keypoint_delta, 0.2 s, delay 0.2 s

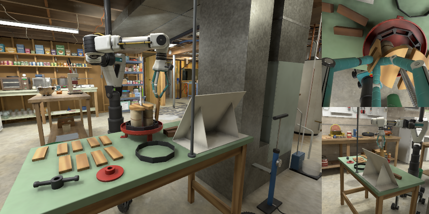R -18 99 907, -10 99 10, -97 -7 -23, 3, tips 0 -11 198, 4 5 197, -4 5 197. Base. Camera 342, 0 18 98, 100 1 0

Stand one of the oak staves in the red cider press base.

R499500499507502502488500498t500518493i482487491m518487491
